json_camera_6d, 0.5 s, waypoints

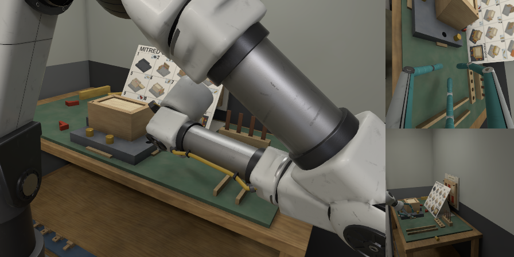R -32 43 840, -8 33 94, 85 -47 23, 42, tips 0 -28 200, 24 14 199, -24 14 200. Base. Camera 456, 8 -92 -39
{"arm": {"position": [-0.032, 0.043, 0.840], "rotation": [-0.523, -0.817, 0.240, 0.848, -0.474, 0.235], "gripper": 0.042, "thumb": [0.000, -0.028, 0.200], "index": [0.024, 0.014, 0.199], "middle": [-0.024, 0.014, 0.200]}, "base": [0.000, 0.000, 0.000]}

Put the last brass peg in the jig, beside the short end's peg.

{"arm": {"position": [0.119, 0.072, 0.821], "rotation": [-0.030, -0.856, 0.515, 0.958, 0.123, 0.260], "gripper": 0.042, "thumb": [0.000, -0.028, 0.199], "index": [0.023, 0.013, 0.199], "middle": [-0.024, 0.013, 0.199]}, "base": [0.000, 0.000, 0.000]}
